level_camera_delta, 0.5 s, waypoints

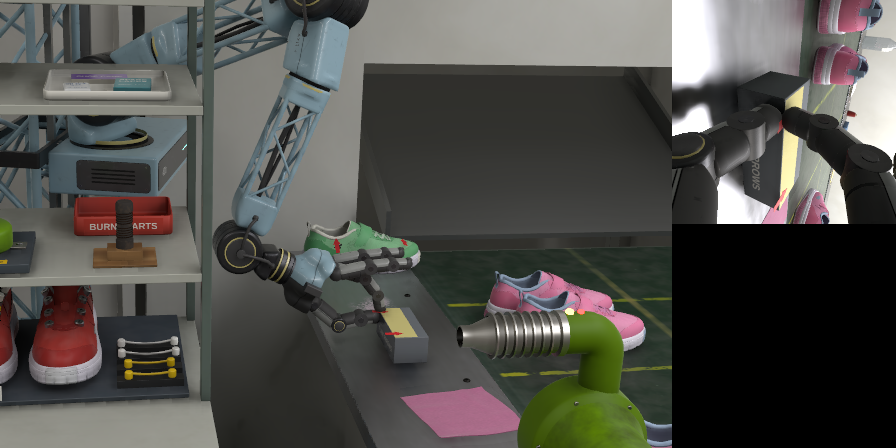R 99 745 1899, 88 44 17, 44 -90 8, 0, tips 0 -14 175, 30 107 171, 0 8 178, -30 108 170. Base. Camera 802, 1 30 96, 100 -4 0

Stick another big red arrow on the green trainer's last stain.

R501490500t500507497i500495502m500488495r500491505 B500500500
